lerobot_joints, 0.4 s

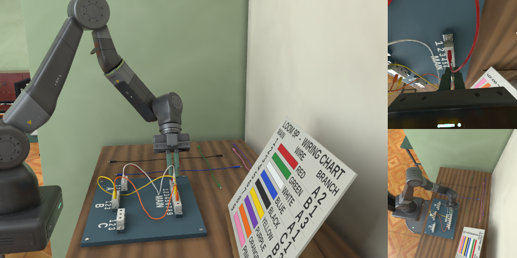R joints -21 43 98 -37 59 137, 524 0 75, 0 -56 -83, 100 -1 1, 7. Torso joints 398. Base. Camera 428 -1018 479, 15 96 -25, 99 -16 -1
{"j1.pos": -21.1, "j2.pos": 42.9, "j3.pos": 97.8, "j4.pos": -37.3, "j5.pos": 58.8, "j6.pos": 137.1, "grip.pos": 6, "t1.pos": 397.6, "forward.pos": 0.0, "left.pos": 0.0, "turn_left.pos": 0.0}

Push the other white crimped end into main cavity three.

{"j1.pos": -21.3, "j2.pos": 43.3, "j3.pos": 98.2, "j4.pos": -37.5, "j5.pos": 58.2, "j6.pos": 137.8, "grip.pos": 0, "t1.pos": 397.5, "forward.pos": -0.1, "left.pos": 0.2, "turn_left.pos": 0.0}
